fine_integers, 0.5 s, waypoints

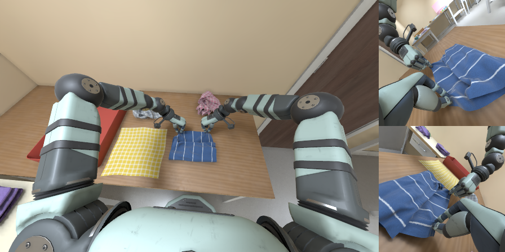R 507 -52 51, -14 0 -99, -3 100 1, 0, tips 13 32 105, 14 42 105, 5 38 52, -8 36 47. L 496 90 46, -15 0 -99, -10 99 1, 0, tips 14 -30 105, 15 -42 105, 5 -38 52, -9 -37 46. Base. Head 5 55. Camera 128 6 641, 57 5 -82, 9 -100 0
50735,-5245,5071,436,-30000,-76,0,1268,3181,10465,1445,4162,10509,506,3805,5250,-843,3630,4652,49586,9045,4557,1514,-29908,-72,0,1376,-3027,10526,1455,-4179,10516,504,-3771,5188,-855,-3690,4632,0,0,0,877,9606

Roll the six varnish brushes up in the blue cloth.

48921,-5253,8316,434,-31189,-107,27,1477,4868,9809,1724,2428,9694,508,3677,5348,-839,3564,4696,48088,9011,7568,1542,-31119,-20,22,1470,-5028,9727,1730,-2437,9700,504,-3773,5292,-856,-3687,4697,33,-3,0,873,9606
